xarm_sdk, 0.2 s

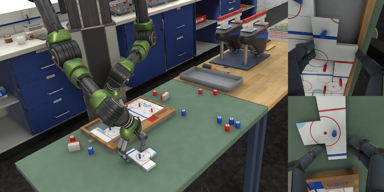R 551 16 18, 0 0 -100, 38 -92 0, 58, tips 0 -38 145, 12 37 147, -12 37 146. L 252 1 38, 0 -5 -100, -89 -45 2, 83, tips 0 50 145, 12 -50 147, -12 -50 147. Base. Camera 1386 -126 693, -86 21 -46, 29 95 -10
right.set_servo_cartesian([550.5, 15.6, 17.6, 179.9, -0.1, 22.5])
right.set_gripper_position(393)
right.move_thumb(0.0, -38.2, 145.3)
right.move_index(11.5, 37.3, 146.6)
right.move_middle(-11.5, 37.2, 146.4)
left.set_servo_cartesian([252.2, 1.1, 38.4, 178.8, -2.5, -63.0])
left.set_gripper_position(560)
left.move_thumb(0.0, 49.8, 145.0)
left.move_index(11.5, -50.4, 146.5)
left.move_middle(-11.5, -50.4, 146.6)
base.move(0.0, 0.0, 0.0)

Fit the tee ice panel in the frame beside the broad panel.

right.set_servo_cartesian([549.5, 14.7, 15.8, 179.9, -0.1, 22.4])
right.set_gripper_position(328)
right.move_thumb(0.0, -33.2, 145.3)
right.move_index(11.5, 32.3, 146.6)
right.move_middle(-11.5, 32.2, 146.4)
left.set_servo_cartesian([252.1, 1.2, 37.9, 178.8, -2.4, -63.0])
left.set_gripper_position(469)
left.move_thumb(0.0, 48.8, 145.0)
left.move_index(11.5, -50.4, 147.5)
left.move_middle(-11.5, -50.4, 147.6)
